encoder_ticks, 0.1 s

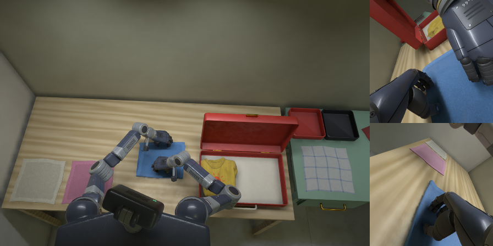R joints 53 49 -98 94 73 -57 -43, 407 -64 801, 1 0 -100, 15 99 0, 36, tips 15 22 124, 21 73 126, 4 74 125, -12 68 122, -28 70 109. L joints -1 57 -54 40 75 -64 -64, 564 -68 807, 0 0 -100, -6 100 0, 45, tips 15 -17 124, 21 -76 125, 4 -76 125, -12 -77 122, -28 -79 110. Torso joints 587. Base. Camera -142 -152 2450, 46 -3 -89, -1 -100 3
2646,2610,931,3121,2876,1395,1554,36,15,22,124,21,73,126,4,74,125,-12,68,122,-28,70,109,2032,2693,1437,2500,2906,1320,1324,45,15,-17,124,21,-76,125,4,-76,125,-12,-77,122,-28,-79,110,587,0,0,2048

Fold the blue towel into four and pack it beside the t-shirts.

2646,2609,931,3120,2876,1395,1553,37,15,22,124,21,72,126,4,73,125,-12,68,122,-28,70,109,2033,2690,1436,2503,2905,1322,1324,45,15,-16,124,21,-76,125,4,-76,125,-12,-77,122,-28,-78,110,587,0,0,2048
